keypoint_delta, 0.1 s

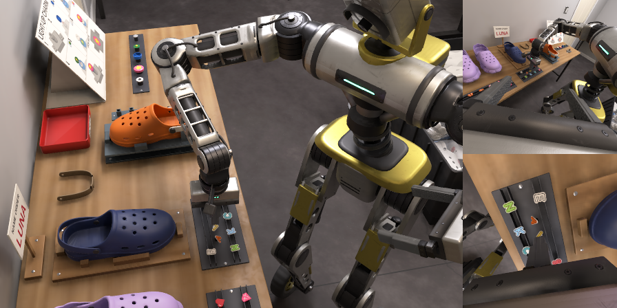R -50 983 756, -2 100 -3, -99 -2 -13, 0. L 285 666 521, -68 43 60, 64 -5 76, 110. Base. Camera 1830, -1 71 71, 100 1 0

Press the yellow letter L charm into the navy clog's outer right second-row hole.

R497513495503500510504500508 L500500500 B500500500
